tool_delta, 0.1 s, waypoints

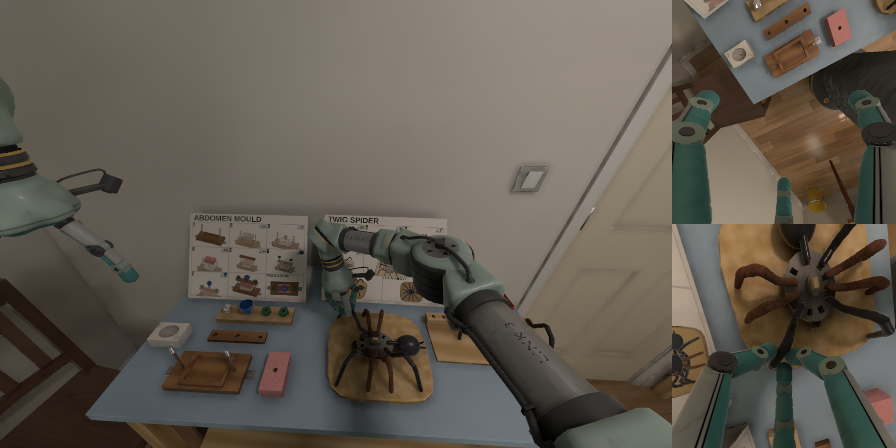R 33 533 435, 25 96 -17, -71 6 -71, 11, tips 0 -18 147, 7 6 147, -11 7 146. L -394 234 255, 0 100 0, 100 0 -1, 142, tips 0 82 147, 71 -41 147, -71 -41 147. Base. Camera 630, 0 50 87, 100 0 0

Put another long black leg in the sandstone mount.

R500500505499500500489t500504498i499497499m501499500 L500501500500500500500 B500500500
